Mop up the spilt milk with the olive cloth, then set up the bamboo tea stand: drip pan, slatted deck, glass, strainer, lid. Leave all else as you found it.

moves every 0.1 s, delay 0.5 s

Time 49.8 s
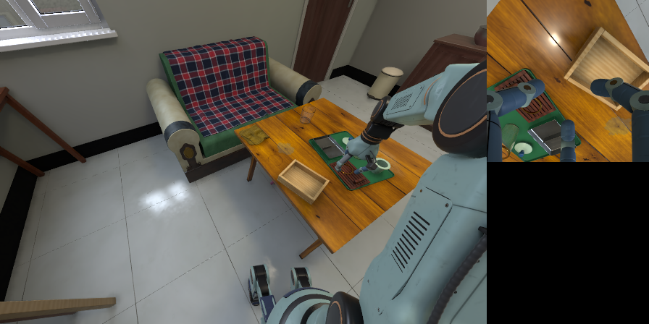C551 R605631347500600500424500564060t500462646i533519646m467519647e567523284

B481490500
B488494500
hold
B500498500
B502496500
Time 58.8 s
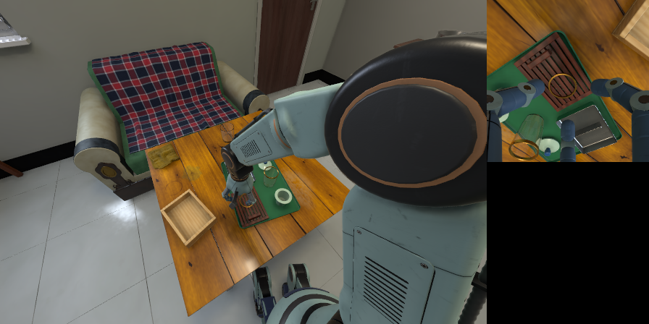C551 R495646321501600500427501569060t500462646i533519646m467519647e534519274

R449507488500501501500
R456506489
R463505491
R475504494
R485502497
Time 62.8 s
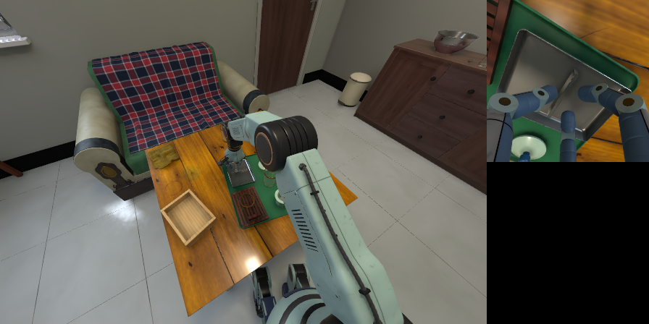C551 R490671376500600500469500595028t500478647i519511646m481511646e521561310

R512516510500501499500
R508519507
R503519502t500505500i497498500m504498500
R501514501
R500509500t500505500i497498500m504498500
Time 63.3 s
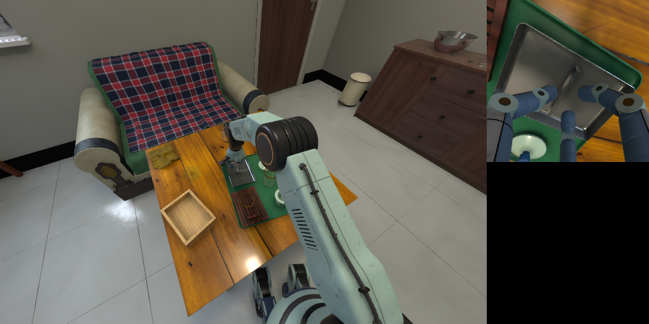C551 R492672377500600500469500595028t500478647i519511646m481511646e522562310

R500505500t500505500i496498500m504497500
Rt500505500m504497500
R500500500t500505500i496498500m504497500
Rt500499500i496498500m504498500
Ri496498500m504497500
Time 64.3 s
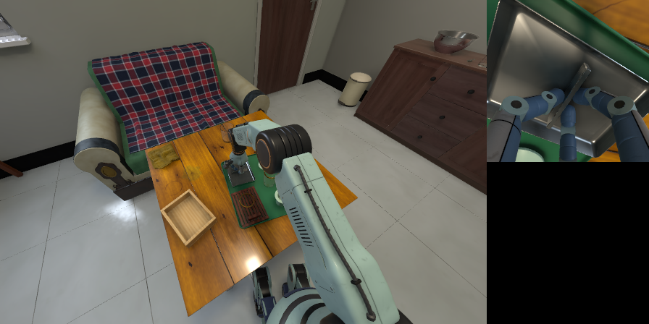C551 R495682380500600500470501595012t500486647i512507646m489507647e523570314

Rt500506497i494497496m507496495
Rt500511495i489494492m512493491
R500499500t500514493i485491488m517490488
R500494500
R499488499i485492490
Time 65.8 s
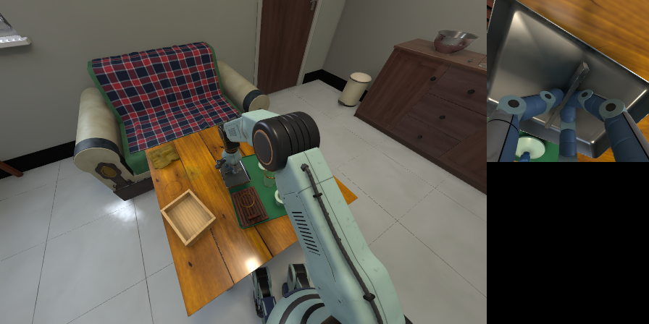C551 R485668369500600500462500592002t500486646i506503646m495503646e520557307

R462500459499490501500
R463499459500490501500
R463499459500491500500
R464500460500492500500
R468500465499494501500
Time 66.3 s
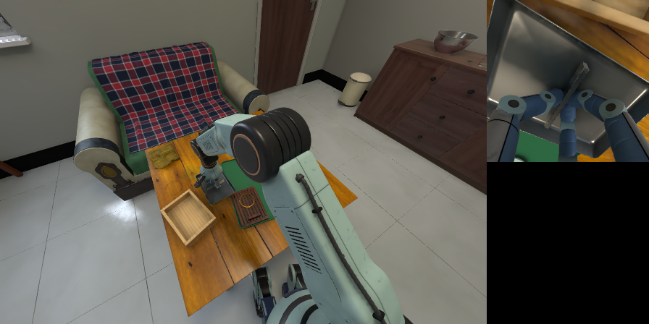C551 R465666347501600500445500583002t500486646i506503646m495503646e511549297

R474500472499495501500
R482500480
R489500487500498500500
R495500495
hold
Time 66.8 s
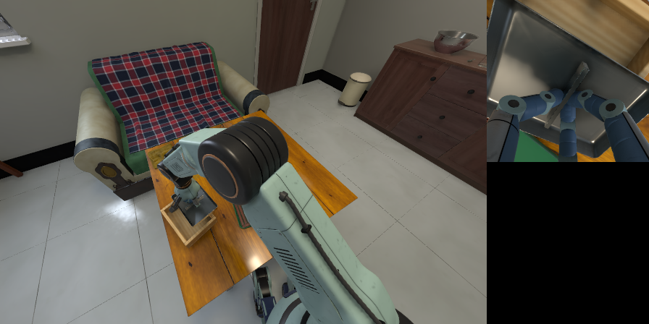C551 R445666325500600501431500573002t500486646i506503646m495503646e500547287

R500500500
hold
R501500500
R502504499499500500500
R503509499
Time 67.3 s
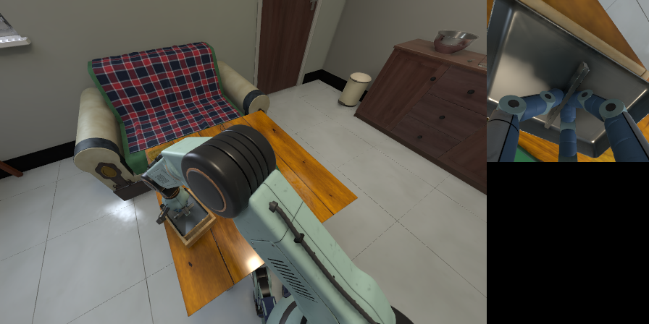C551 R438666317500600500428500570002t500486646i506503646m495503646e496547282

R503514499
R501516500
R500517500
R500516500
R500515500
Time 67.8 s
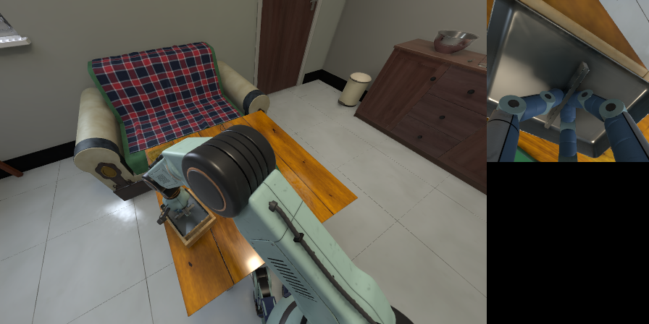C551 R438667317500600499428500570002t500486646i506503646m495503646e496547283

R500514500
R500512500
R500508500
R500504500
hold
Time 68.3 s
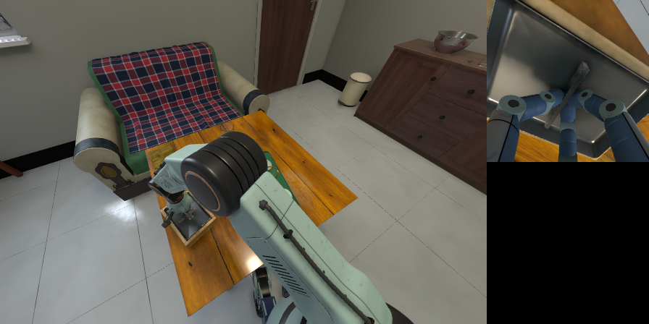C551 R439676316500600499428501570002t500486646i506503646m495503646e493552285

hold
Rt500509496i489494493m512493492
Rt500503499i496498498m504498498
Rt500499500i501501500m499500500
Rt500497500i503501500m497501500
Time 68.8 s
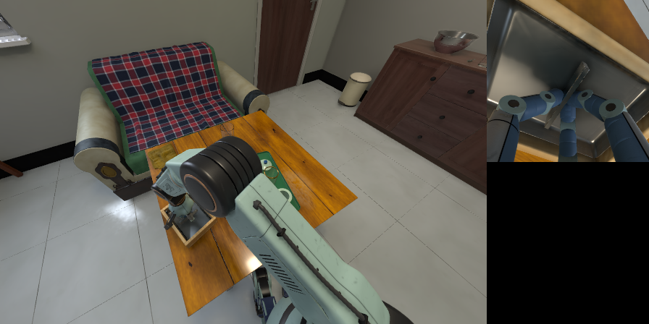C551 R439680316500600499428501570002t500486646i506503646m495503646e492556286

Rt500495500i504502500m496502500
R500500500500500499500t500492500i509505500m490506500
Rt500494500
Rt500501500i506504500m493504500
Rt500503500
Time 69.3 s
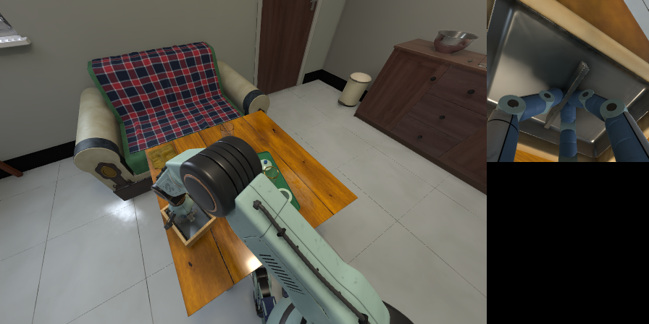C551 R439680317500600499428500570005t500484647i507504646m494504647e492556286

R501495500
R501490500
R504485500500501500500
R510482500500502500500
R523484499500504500500
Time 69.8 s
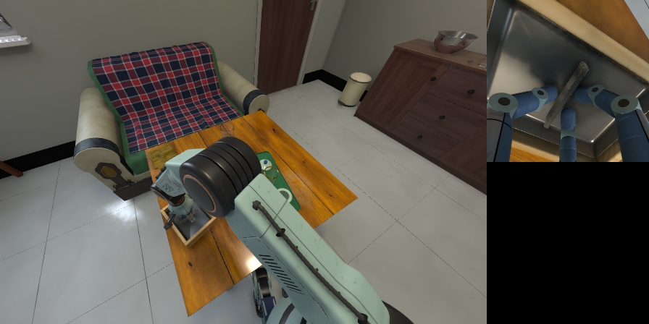C551 R439680317501600499428501570023t500479647i516509646m484509646e491556286

R536488499500506500500t500494500i506503500m494503500
R546492499500508500500t500493500i507504500m493504500
R552494499500510500500
R554497498500511500500
R555499498500512500500
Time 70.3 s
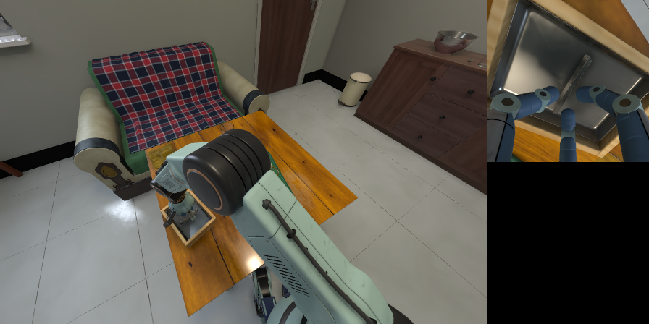C551 R442673316501600500430501571023t500480646i517510646m483510646e494551285

R556500499499512499500
R555500499499512499500
R555500499500512499500
R552500499500510500500
R546500499500507500500
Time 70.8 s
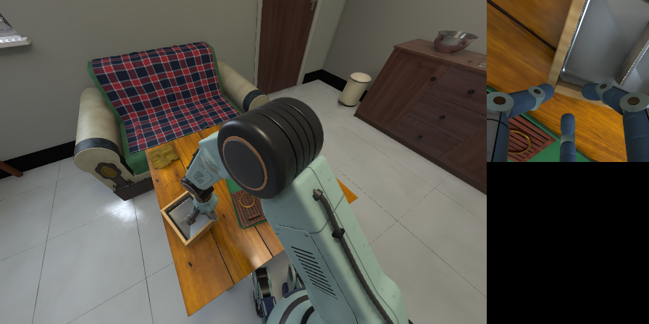C551 R468670316499600500444500583038t500473646i523513646m476514646e508538285

R536500499500505499500
R526500499500504499500
R515500500
R507500500
hold
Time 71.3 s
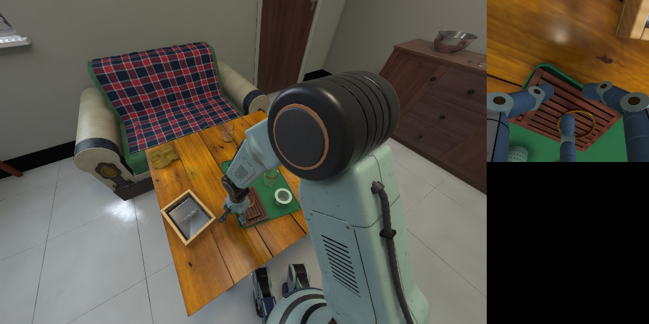C551 R497670315499600500462500592038t500473646i524514646m476514646e524530285

hold
hold
R503501502
R508502504
R511508505500499499500
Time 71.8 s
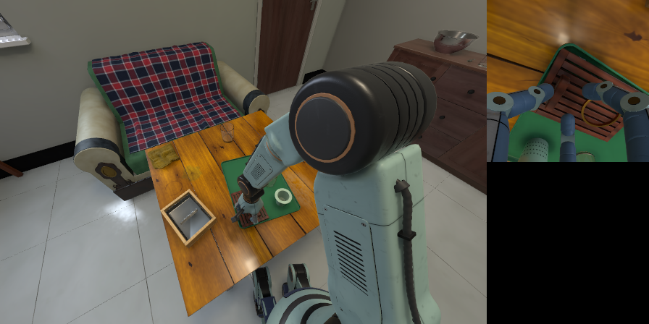C551 R508670314499600500466500594038t500473646i524514646m476514646e530528285

R512514505
R508518504
R503518502t500505500i496498500m504498500
R501515500
R500510500t500505500m504498500
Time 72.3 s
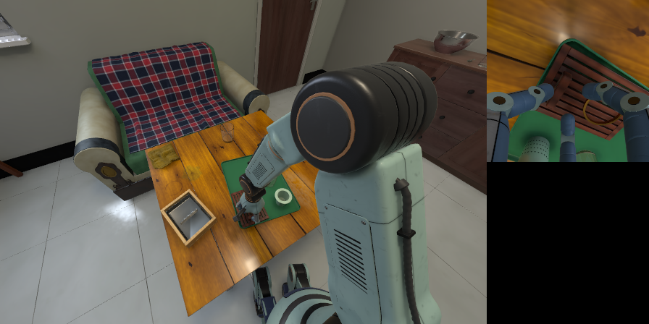C551 R510671316500600500466500594038t500473646i524514646m476514646e530528286

Rt500505500i496498500m504497500
Rt500505500i496498500m504497500
Rt500505500i496498500m504497500
Rt500505500i496498500m504498500
Rt500500499i496497500m505497500
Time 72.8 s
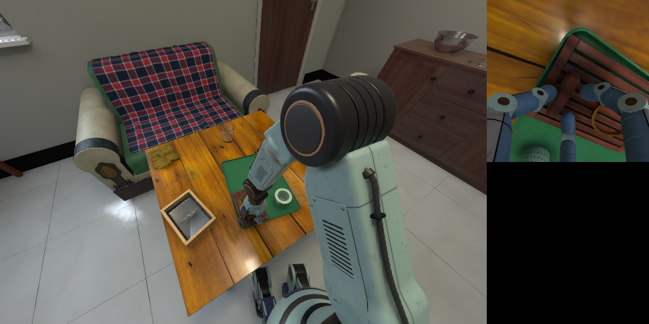C551 R513679317501600499465501594031t500477647i521512646m479512647e529534292

Ri501500500m505497500
Rt500499499m505496499
Rt500501500i499499500m502498499
Rt500510496i488493494m510493493
Rt500518491i478487487m519488487
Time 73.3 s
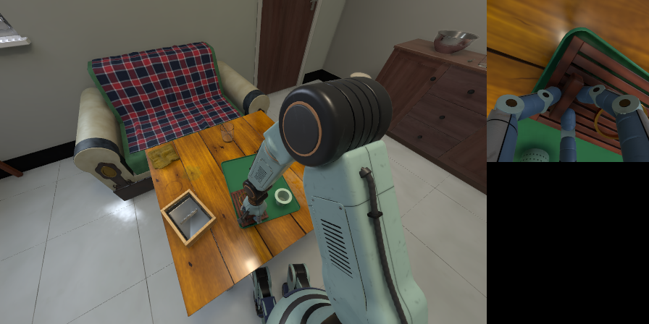C551 R513680317501600500465501594021t500483647i516510647m484510647e529535293

Rt500523487i475485482m524484481
R500500500t500523487i484486488m517485486
Ri487486489m515485487
Ri488486490
Rt500522488i488485490m514484488
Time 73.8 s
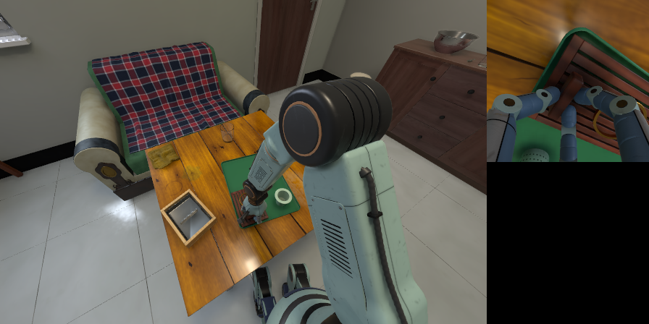C551 R513680317501600500465501594013t500482646i511508645m491508645e529535293

hold
Ri489484490m513483488
hold
R500499500
R500495500
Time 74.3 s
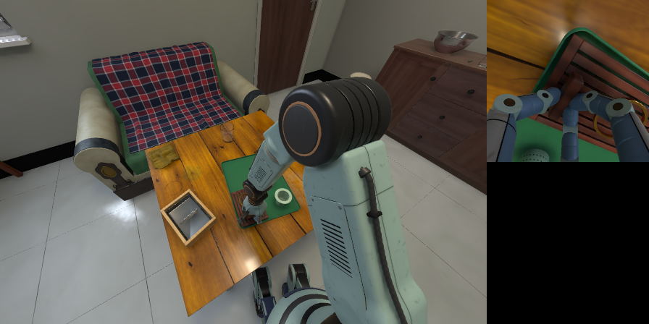C551 R513680317501600499465501594008t500483646i506507643m494507643e529535293

R500490500i490484490m512482488
R498481499500498500500
R493472499500497500500
R482470497500496500500t500523487i491484491m511482489
R469472495500493500500
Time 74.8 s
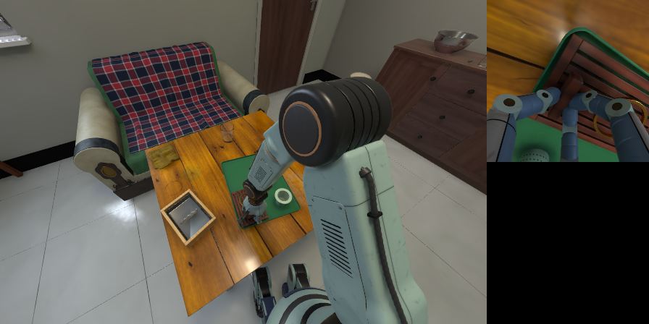C551 R513680317501600499465501594007t500482646i506506643m494506644e529535293

R459479494500491500500i492483491m510482489
R453486493500490500500
R450491493500489501500
R450496493500489501500t500524486i493483491m509482489
R449498492500489501500
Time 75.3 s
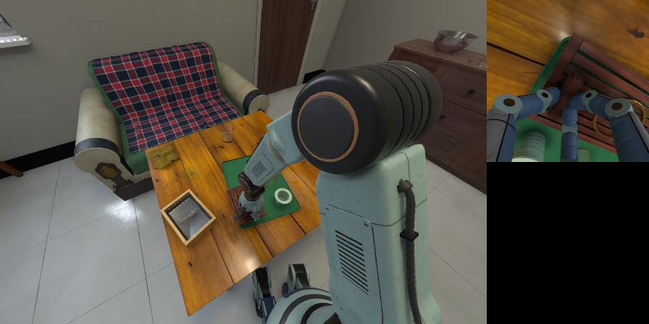C551 R507667316501600499460501592007t500482646i506506643m494506644e530528285

R449499492500489501500i494483492m508481490
R449500492500490501500t500522488i482488485m519487484
R452500493500491501500
R459500494501493501500
R466500495501495501500
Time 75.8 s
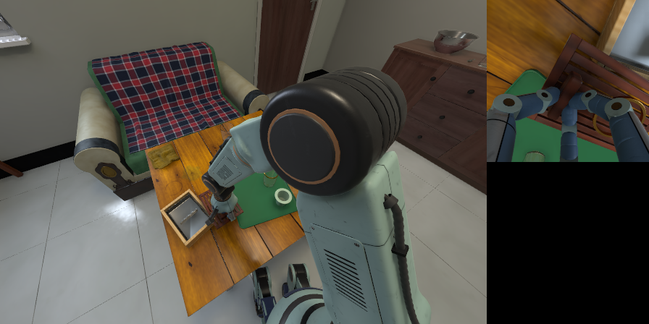C551 R481662312501600500443501582007t500482646i506506643m494506644e521527280

R478499497500497500500i484487486
R487499498
R494500499500499501500
hold
hold
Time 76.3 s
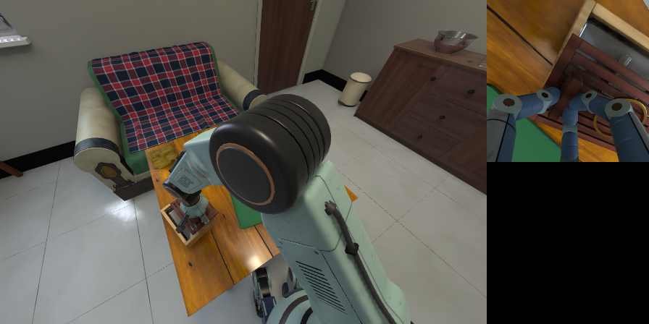C551 R456662308501600500430500572007t500482646i506506643m495506644e508534279

hold
hold
R500504498501500501500
R499509496
R499515496
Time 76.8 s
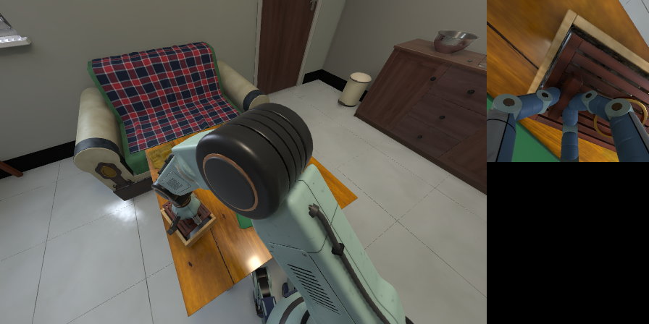C551 R451662308501600500428500570007t500482646i506506643m495506644e504536278

R499519496501499501500
R500518498
R500515499501500500500
R500510500
R500507500
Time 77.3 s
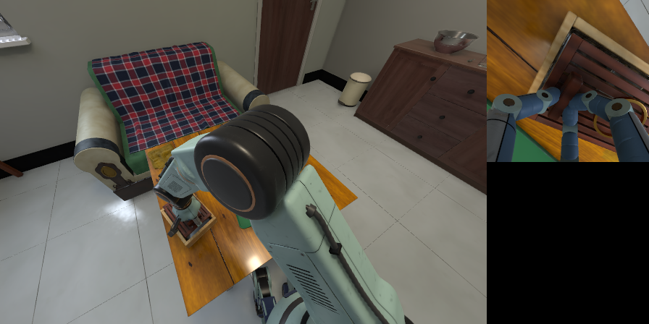C551 R451664307500600501428499570007t500482646i506506643m495506644e503537278

hold
R500502500
hold
hold
Rt500511495i491493494m510493493
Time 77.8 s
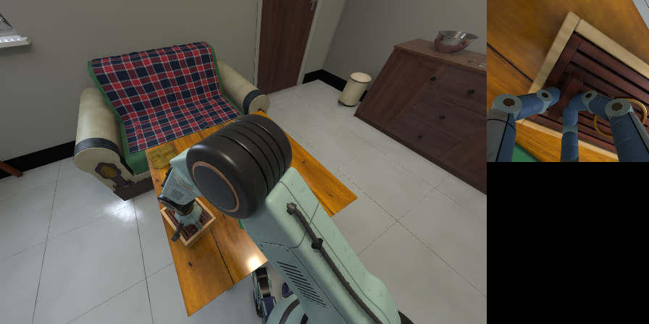C551 R451672306500600502428498569007t500482646i506506643m495506643e499541280

Rt500499500i499500500m501500500
Rt500498500i502501500m498501500
R500503500t500496500i503502500m497502500
Rt500493500i509504501m489505501
Rt500491500i511504502m486505502
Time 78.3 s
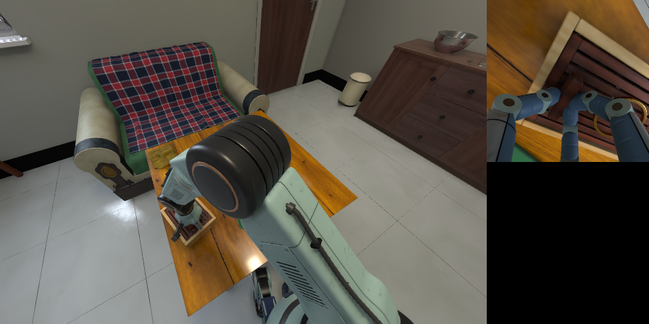C551 R450673306500600502428498569007t500482646i506506643m495506643e499542280

Rt500496500i511504502
Rt500501500i508502502
R500497500m497501501
R500493500
R501485501
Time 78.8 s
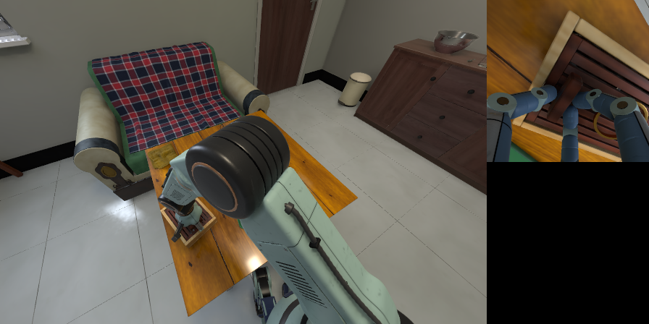C551 R450673306500600502428498569021t500475646i512510644m488510644e499542280

R503475502m499500500
R511469506500499500500t500487500i512507500m488506500
R522467513t500475500i522513500m478512500
R532472519499498499500t500476500i522512500m479512500
R538479523499498499500
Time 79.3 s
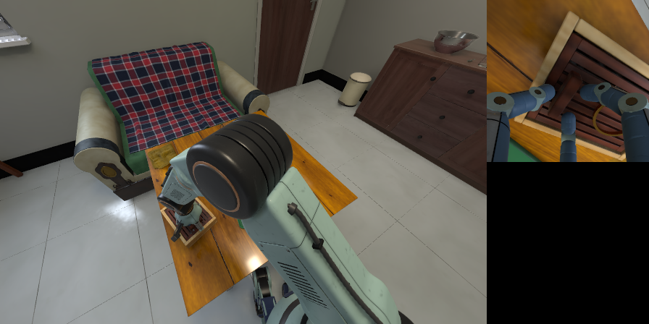C551 R451671306499600502428498569034t500475646i521512646m479513646e500541280

R542486525500498500500
R545490527500497500500
R546493527500497499500
R544496527500497499500
R544498527500497499500
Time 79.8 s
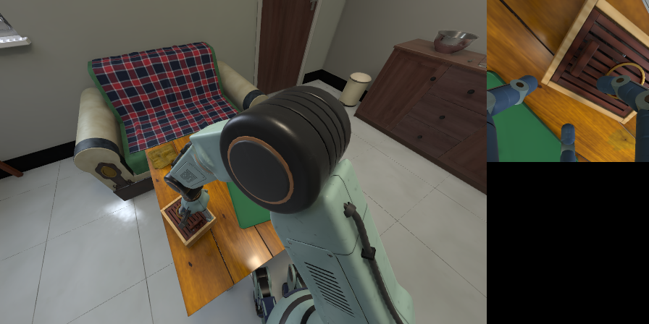C551 R461656313499600502426499568080t500451646i541524646m459524647e511531278

R544499527500497499500
R545499527500497499500
R545500527500497499500
R545500527500497499500
R545500526500497499500
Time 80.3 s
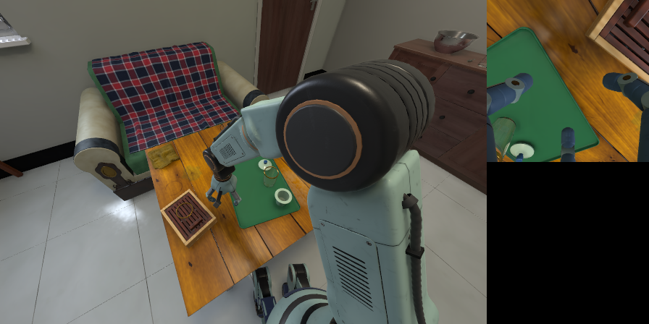C551 R486651327499600501423498563088t500448646i545526646m455526646e525526280

R545500526500498499500
R544500527500498499500
R540501524
R534500520500499499500
R525500515
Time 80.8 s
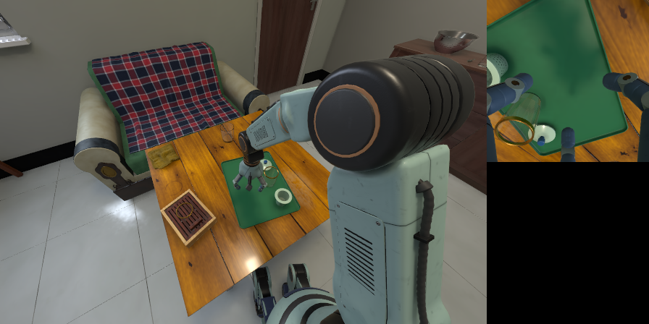C551 R510651341499600500419499559088t500448646i545526646m455526646e535526285

R517500510501499500500
R509500505
R503500502
hold
hold
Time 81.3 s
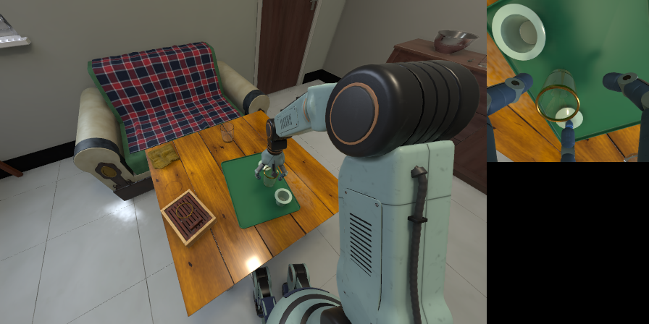C551 R531651354500600499417500556088t500448646i545526646m455526646e543529291

hold
R500501503
R500503507
R500509512499500499500
R499515515
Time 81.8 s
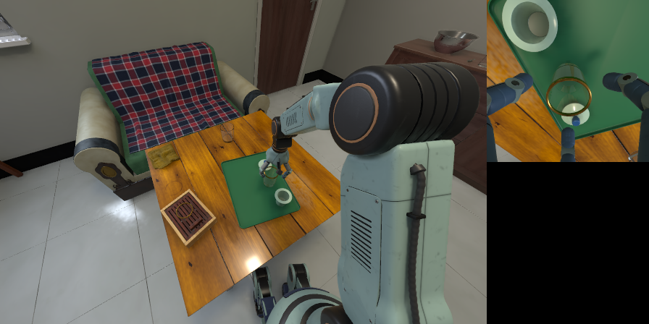C551 R535651356500600500417499556088t500448646i545526646m455526646e545530292

R499522512
R500525506
R500523502500500500500
R500517501t500505500i495498500m504497500
R500512500
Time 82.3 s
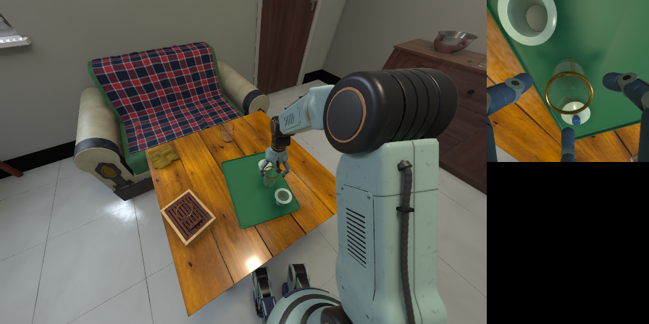C551 R535654360500600499417501556088t500448646i545526646m455526646e544532295

R500508500t500505500i495498500m504497500
R500504500t500505500i496497500m504498500
R500501500t500505500i496497500m504498500
Rt500505500i496497500m504498500
Rt500505500i496498500m504498500
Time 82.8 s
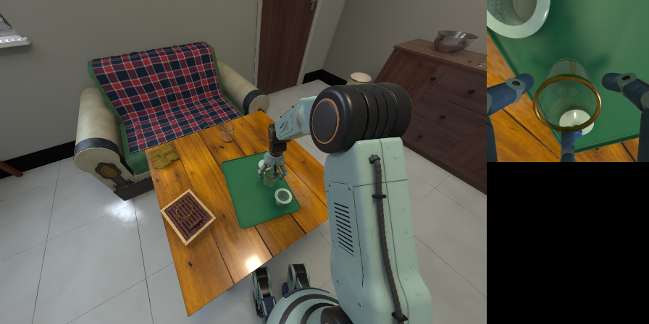C551 R535665362501600499417501556083t500450646i543525646m457525646e543540302

Rt500505500i496498500m504498500
Rt500505500i496498500m504498500
Rt500499500i501500500m504498500
Rt500503499i496497499m504498499
Rt500509498i488493497m511493497
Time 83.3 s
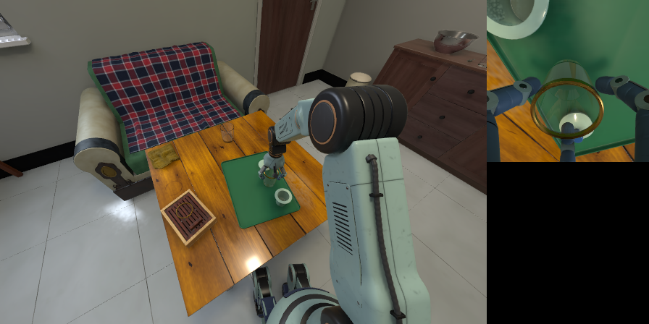C551 R535666362501600499417501556069t500458646i537521646m462522647e543541303

Rt500516497i481489495m517490495
Rt500516496i480489494m518489494
hold
Rm519490494
hold
R500499500
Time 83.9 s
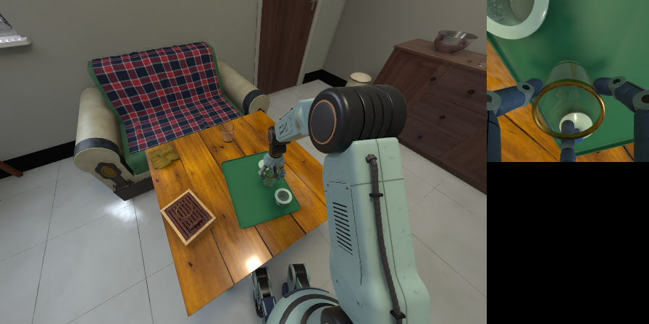C551 R535667362501600499417501556063t500461646i535520646m466520646e543541303

R500495500
R499488499
R495480498
R489473495
R475473490
R462477485
R453484482
R450488481
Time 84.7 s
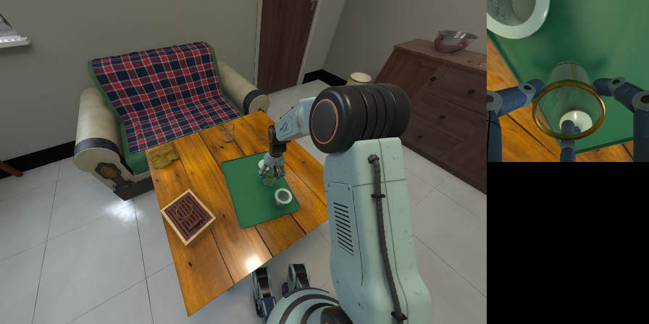C551 R535664362500600499417501556062t500462646i534520646m466520646e543540301

R449492480
R449494480
R449497480
R449498481
R449499481
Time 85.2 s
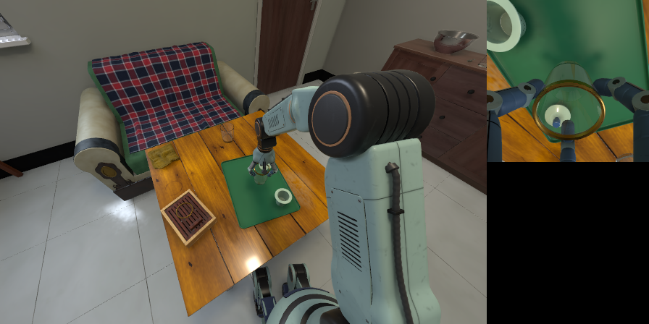C551 R519652356501600499417501556062t500462646i534520646m466520646e538532293

R450499481500500501500
R450500480
R448499480
R448500480
R450500481
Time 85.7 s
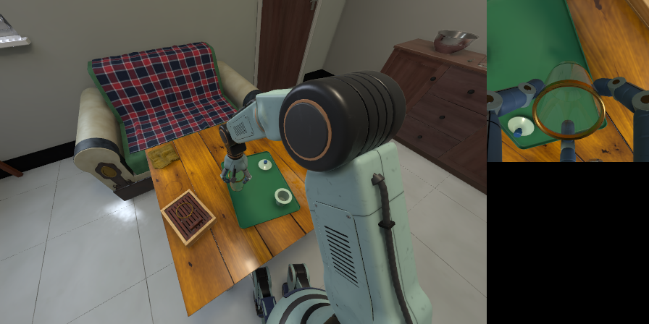C551 R491649345501600499417502556062t500462646i534520646m466520646e526532289

R450500480
R451499481
R457499484
R464500486i482488494
R476500490
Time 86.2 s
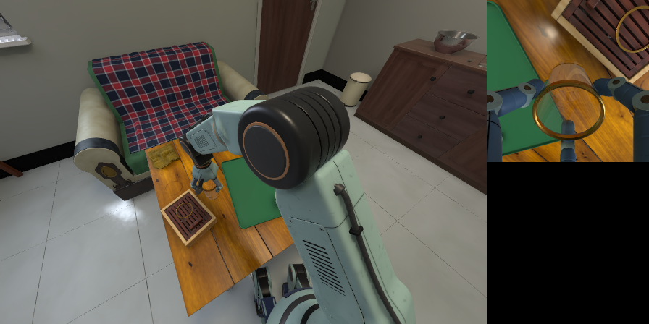C551 R463649335501600500417501556062t500462646i534520646m466520646e513536286

R485500494
R494499498
hold
hold
hold
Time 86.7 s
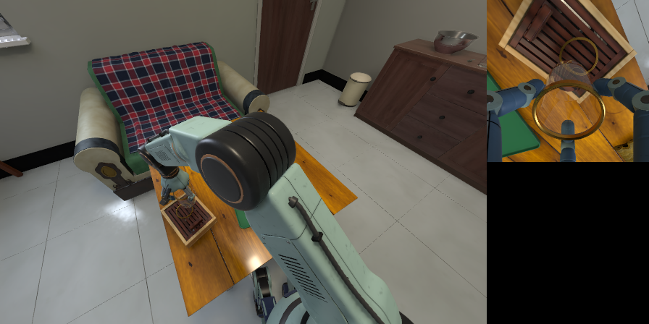C551 R439649326501600499417501556062t500462646i534520646m466520646e500543283

hold
hold
R501500501
hold
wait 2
R500501497
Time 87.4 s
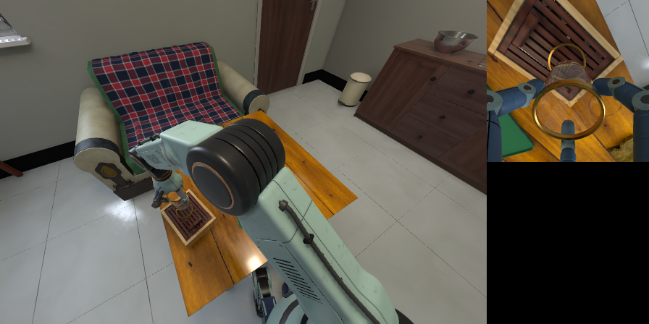C551 R435649324501600499417501556062t500462646i535520646m466520646e498544282

R500504494
R501509491
R501513490
R500514493
R499512497
R500509499
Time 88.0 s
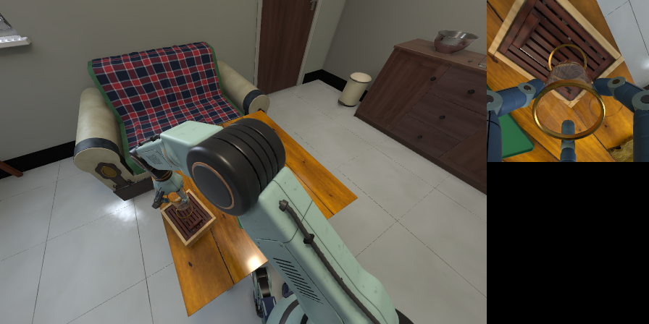C551 R435650323501600499417501556062t500462646i535520646m466520646e498544282

R500505500
R500502501
hold
hold
Rt500507498i490494498m509494498
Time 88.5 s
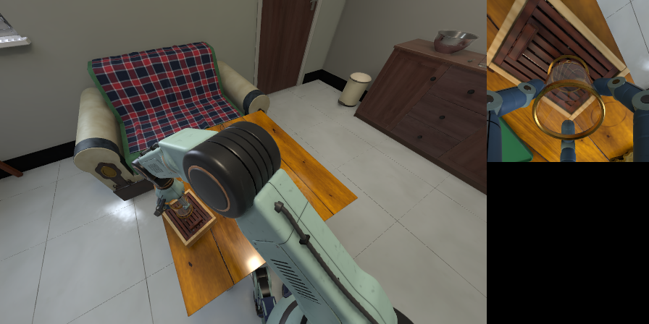C551 R435656320501600499417501556062t500462646i535520646m466520646e497545282

Rt500501500i499500500m500500501
Rt500498500i502501500m498501500
Rt500496500i503502500m497502500
Rt500490500i507504500m493504500
R500501500i507504500m493504500
Ri504502500
hold
R500497500t500494500i505503500m494503500
R500492500
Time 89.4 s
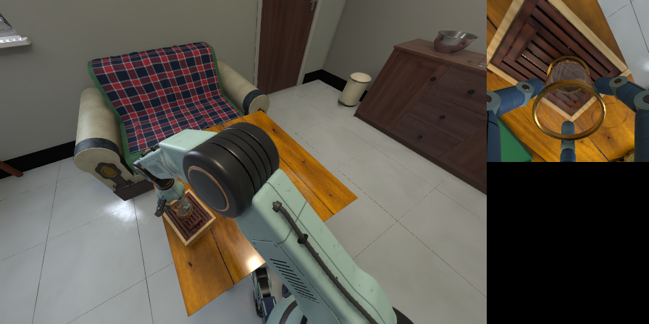C551 R435657320501600499417501556067t500459646i537521646m464521647e496546282

R500486500
R500479499
R505478500
R512482501
R523487502
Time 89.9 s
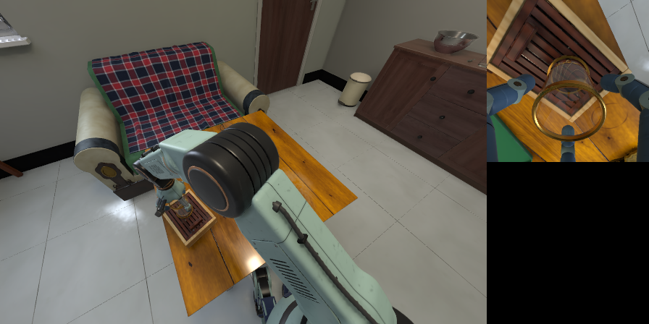C551 R435657320501600499417501556084t500449646i543525646m457525647e497546282

R535490504
R546492505
R552494505
R553496505
R553497505
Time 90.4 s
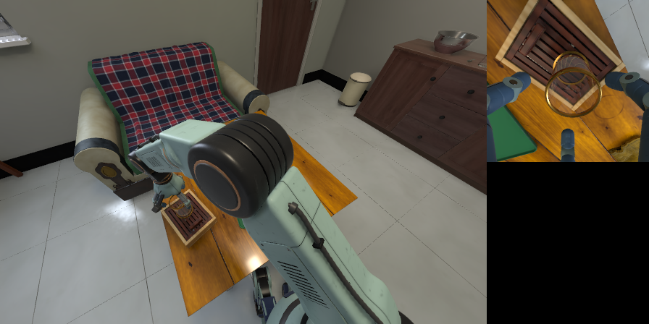C551 R438647320501600500417501556093t500445646i547527646m453527647e501540280

R554498506
R555499506
R553500505
R554500505
R554501505
